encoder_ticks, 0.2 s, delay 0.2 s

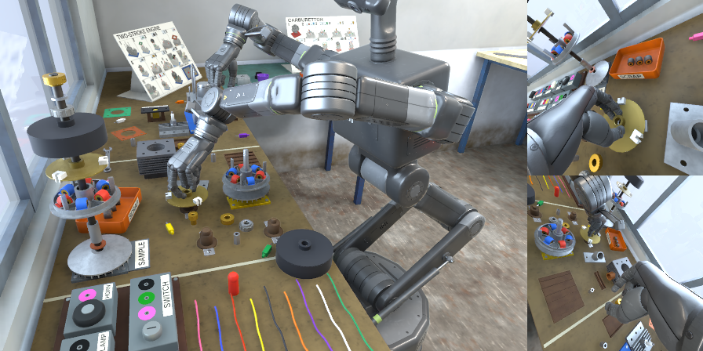R joints 148 83 -106 130 -81 75 -155, 394 -282 205, 0 0 -100, 91 42 0, 11, tips 15 28 124, 15 65 125, 6 43 74, -10 40 66, -21 39 59. L joints 120 2 -115 81 74 -74 102, 595 -33 58, 0 0 -100, -95 -31 0, 18, tips 15 -30 124, 24 -62 126, 6 -63 126, -10 -40 59, -21 -40 53. Torso joints 164. Base. Camera 779 758 555, -39 -78 -50, -90 44 1
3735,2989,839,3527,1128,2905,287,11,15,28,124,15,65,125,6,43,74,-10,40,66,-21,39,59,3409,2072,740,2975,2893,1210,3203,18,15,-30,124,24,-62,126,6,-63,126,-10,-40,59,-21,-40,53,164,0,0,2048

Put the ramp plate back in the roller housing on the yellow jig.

3739,2989,842,3527,1131,2909,288,11,15,28,124,15,65,125,6,43,74,-10,40,66,-21,39,59,3486,2082,785,2958,2967,1166,3134,2,16,-44,120,23,-54,123,6,-57,123,-10,-41,57,-21,-41,51,162,0,0,2048
